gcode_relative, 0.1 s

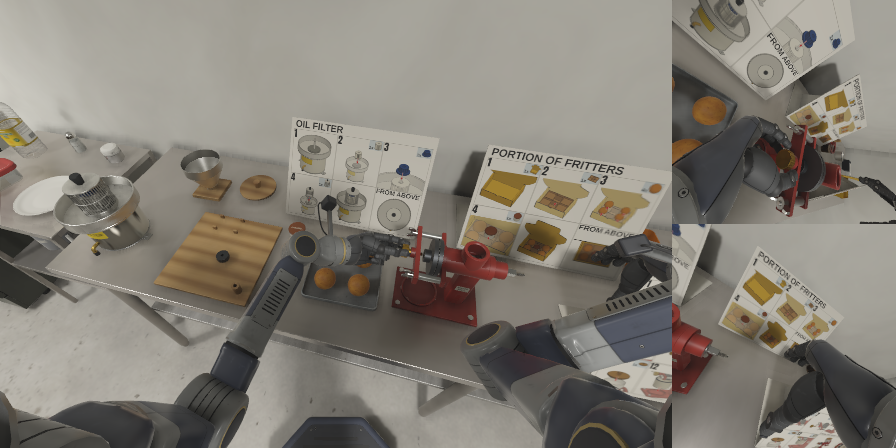R 358 -477 1071, 0 0 -100, 91 -42 0, 96, tips 15 -12 123, 21 106 124, 4 106 125, -13 107 122, -28 104 102. L 484 -152 992, -25 -97 0, -76 20 62, 32, tips 15 -23 124, 24 -70 126, 6 -70 125, -10 -40 65, -22 -40 57. Base. Head 0 50. Camera 111 -1 1527, 64 0 -77, 0 -100 0

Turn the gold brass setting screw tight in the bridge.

T2 G91 G1 X-0.2 Y-0.1 Z-0.3 A0.2 B0.8 C0.0 S31.8
